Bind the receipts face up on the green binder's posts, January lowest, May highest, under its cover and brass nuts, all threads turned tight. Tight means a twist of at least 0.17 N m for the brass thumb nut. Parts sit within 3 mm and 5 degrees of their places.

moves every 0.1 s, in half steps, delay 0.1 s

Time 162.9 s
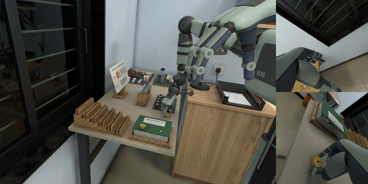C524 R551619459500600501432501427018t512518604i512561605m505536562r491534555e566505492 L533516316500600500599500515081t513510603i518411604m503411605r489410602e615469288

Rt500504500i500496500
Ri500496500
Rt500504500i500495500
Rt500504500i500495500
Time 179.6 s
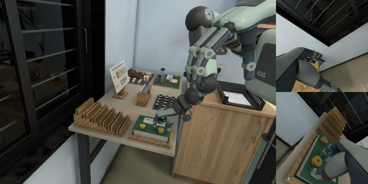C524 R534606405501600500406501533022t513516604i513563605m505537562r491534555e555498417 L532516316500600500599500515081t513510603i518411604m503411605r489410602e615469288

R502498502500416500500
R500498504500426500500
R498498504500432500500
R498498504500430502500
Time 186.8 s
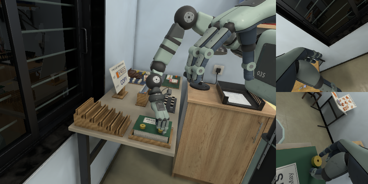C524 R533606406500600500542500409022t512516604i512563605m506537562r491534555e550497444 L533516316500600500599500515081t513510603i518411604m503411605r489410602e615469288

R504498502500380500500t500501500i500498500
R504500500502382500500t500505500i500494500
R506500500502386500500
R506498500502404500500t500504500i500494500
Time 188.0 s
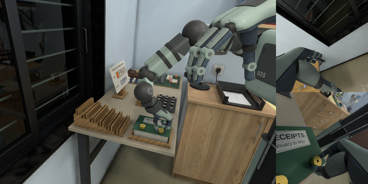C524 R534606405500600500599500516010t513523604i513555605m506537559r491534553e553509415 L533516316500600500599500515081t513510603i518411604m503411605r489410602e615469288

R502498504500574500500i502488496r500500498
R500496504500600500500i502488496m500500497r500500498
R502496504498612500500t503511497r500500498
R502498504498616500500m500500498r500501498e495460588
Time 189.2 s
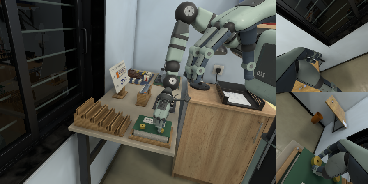C524 R534606406501600500446500416010t512523604i513554605m506538553r491536547e551493450 L533516316500600500599500515081t513510603i518411604m503411605r489410602e615469288

R506498500500582500500
R506498498500576500500
R506498498500570500500e504504426
R506498498500568500500
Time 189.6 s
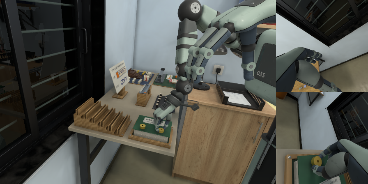C524 R534606406501600500408501460010t512523604i513554605m506538553r491536547e552491440 L532516316500600500599500515081t513510603i518411604m503411605r489410602e615469288

R504498498500570500500t505511497
R504498496500574502500
R504498496500578502500
R504498496500592500500
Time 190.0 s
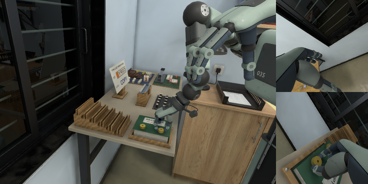C524 R534606406500600499401500512010t513524604i513554605m506538553r491536547e553494424 L533516316500600500599500515081t513510603i518411604m503411605r489410602e615469288

R502500498500606500500
R502498498502614500500
R502498498502616500500
R502500500500618500500
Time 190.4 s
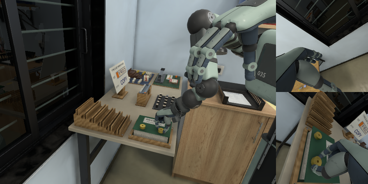C524 R534606406500600500438500578010t513523604i513554605m506538553r491536547e555501413 L533516316500600500599500515081t513510603i518411604m503411605r489410602e615469288

R502498500500616500500t503509497i501490497e503540478
R500498500500606500500t501504499i500496499e509528472
R500498500500588500500t500501500i500501500
R500498500498550500500t500499500
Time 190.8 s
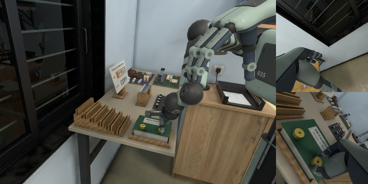C524 R534606405500600500513500599011t513523604i513555605m506538553r491536547e556508409 L533516316500600500599500515081t513510603i518411604m503411605r489410602e615469288

R502500500498508500500
R504500502500452500500t500499500i501500500e511474489
R506498502500408500500t500498500i500502500e513458491
R504498502500386500500t500495500i500506500m500499502r500499502e508456502
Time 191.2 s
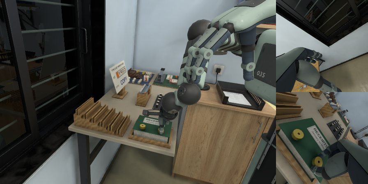C524 R534606405500600500503500600013t513521604i513557605m506538553r491536547e556508408 L532516316500600500599500515081t513510603i518411604m503411605r489410602e615469288

R504498502500380500500t500494500m500499505r500499504e497468520
R502498502500380502500m500499506r500498505e484478541
R500500502498382502500m500500505r500499505e481482549
R500500502500386502500m499500504r500499504
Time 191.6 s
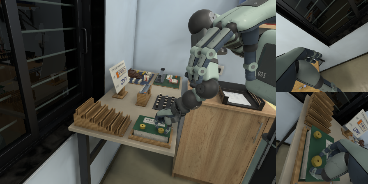C524 R534606405501600500424501565021t513516604i513562605m506537558r491534552e556501412 L533516316500600500599500515081t513510603i518411604m503411605r489410602e615469288

R502498502500396502500e485474561
R502496500500406502500m500500502
R502498502500418500500r500500501
R500498504500428500500
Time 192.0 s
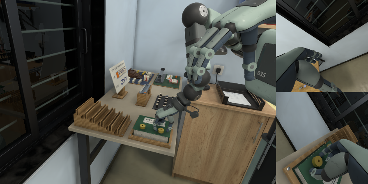C524 R534606405500600500400500496022t513515604i513562605m505537562r491534555e553495425 L533516316500600500599500515081t513510603i518411604m503411605r489410602e615469288

R498498504498432500500i499501500
R498498502498430500500
R500498502500428502500
R500496500500426502500
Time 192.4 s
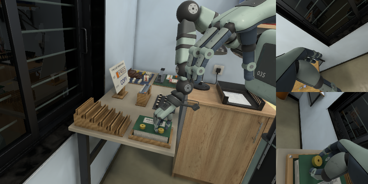C524 R534606406501600500415501448022t513515604i512563605m505537562r491534555e551492444 L533516316500600500599500515081t513510603i518411604m503411605r489410602e615469288

R500498500500414500500
R498498500498394500500
R500500500498384500500
R500500500500380500500
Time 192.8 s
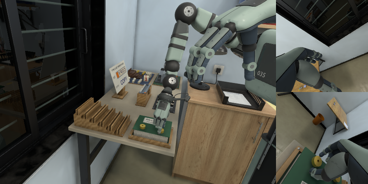C524 R534606406500600500468500405022t513515604i512563605m505537562r491534555e551493453 L533516316500600500599500515081t513510603i518411604m503411605r489410602e615469288

R502500500500380500500
R504498498500380500500
R506498500500380500500
R506498500500378500500
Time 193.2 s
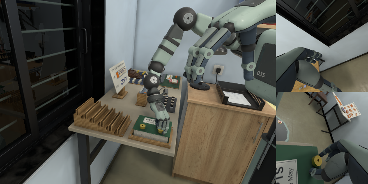C524 R533606405500600500554500416022t513515604i512563605m505537562r491534555e549498444 L533516316500600500599500515081t513510603i518411604m503411605r489410602e615469288

R504500502502380500500t499503500i500496500
R504500500502380500500t499504500i500495500
R504498500500398500500
R504498500500422500500t500503501i500495500
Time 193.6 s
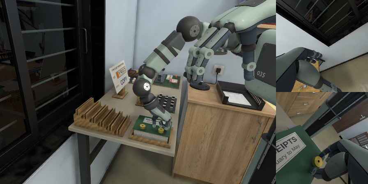C524 R533606405500600500599500488018t512518604i512560605m506537562r491534555e550506425 L533516316500600500599500515081t513510603i518411604m503411605r489410602e615469288

Rt500503501i500495500
R502500504500510500500t500503500
R502500506500558500500t500501500i500499500
R500500506500594500500t501504499i501495499m500500499r500500499
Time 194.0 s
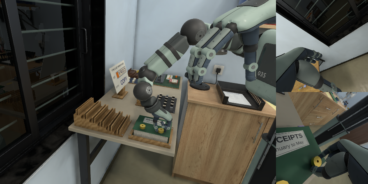C524 R534606405500600500600500503013t512521605i512556605m506537562r491534555e552508418 L533516316500600500599500515081t513510603i518411604m503411605r489410602e615469288

R500498504500610500500t501508498i502491497m500500497r500500497
R502498502500614500500t501509498i502490497e491466592
R502498500500616500500t501509498i501489497m500500497
R502496500498616500500t502510497i501488496m500500497r500500498
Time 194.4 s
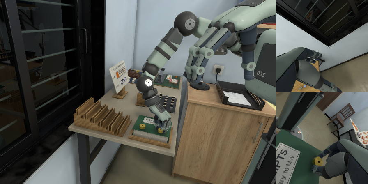C524 R534606406500600501571500430010t512523604i514555605m506537559r491534553e549502436 L533516316500600500599500515081t513510603i518411604m503411605r489410602e615469288

R500496500498616500500t502511497r500500498
R500498502500616500500t502513496i502487496m500500497r500500498
R500498502500616502500r500500498
R500498502500616502500m500500498r500501498
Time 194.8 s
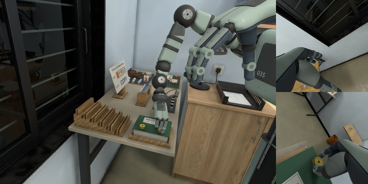C524 R534607405501600500492500400010t513524604i513555605m506537556r491534550e550496450 L533516316500600500599500515081t513510603i518411604m503411605r489410602e615469288

R500498502500606500500
R500498500500594500500i501486496m500501498r500501498
R502498500500584502500
R502498502500578502500
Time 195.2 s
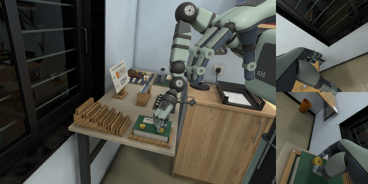C524 R534607405501600500427501432010t513524604i513555605m506537554r491535548e551493451 L533516316500600500599500515081t513510603i518411604m503411605r489410602e615469288

R502498502500572500500
R502498502500568500500t501511497r500501499
R502500502500570500500
R502500502500574500500
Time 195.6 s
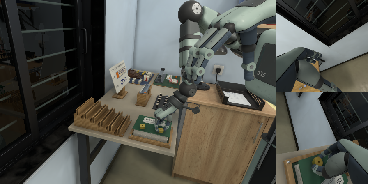C524 R534606405500600500402500478010t513524604i513555605m506538553r491536547e551493436 L533516316500600500599500515081t513510603i518411604m503411605r489410602e615469288

R502498502500578500500
R502500502500588500500
R502500502500602498500
R504500502500614498500t502511497i502488496
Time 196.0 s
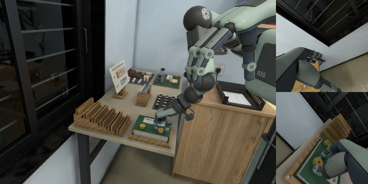C524 R533606405500600499407500537010t512524604i513555605m506538553r491536547e553498420 L533516316500600500599500515081t513510603i518411604m503411605r489410602e615469288

R504500504500618498500
R504500504500618498500e508536466
R504500502500618498500e512530465
R504498502500608498500t501506498i501493498e510532470
